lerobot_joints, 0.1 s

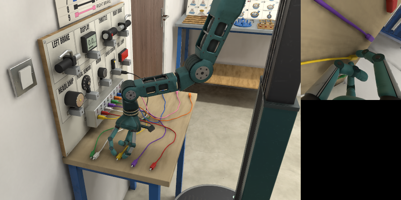R joints -26 11 71 0 -82 -57, 410 252 831, 7 64 -77, 8 76 64, 35, tips 0 30 106, 21 12 152, -21 12 152. Torso joints 816. Base. Camera 80 970 1511, 25 -83 -50, -96 -28 0
{"j1.pos": -26.4, "j2.pos": 11.5, "j3.pos": 70.8, "j4.pos": -0.1, "j5.pos": -82.4, "j6.pos": -57.3, "grip.pos": 24, "thumb_x.pos": 0.0, "thumb_y.pos": 30.0, "thumb_z.pos": 106.3, "index_x.pos": 20.7, "index_y.pos": 11.9, "index_z.pos": 152.4, "middle_x.pos": -20.6, "middle_y.pos": 11.9, "middle_z.pos": 151.9, "t1.pos": 816.3, "forward.pos": 0.0, "left.pos": 0.0, "turn_left.pos": 0.0}

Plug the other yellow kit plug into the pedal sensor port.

{"j1.pos": -26.4, "j2.pos": 11.5, "j3.pos": 70.8, "j4.pos": -0.2, "j5.pos": -82.4, "j6.pos": -57.3, "grip.pos": 23, "thumb_x.pos": 0.0, "thumb_y.pos": 29.6, "thumb_z.pos": 105.6, "index_x.pos": 17.0, "index_y.pos": 10.1, "index_z.pos": 152.9, "middle_x.pos": -17.7, "middle_y.pos": 9.7, "middle_z.pos": 152.4, "t1.pos": 816.3, "forward.pos": 0.1, "left.pos": 0.0, "turn_left.pos": 0.0}
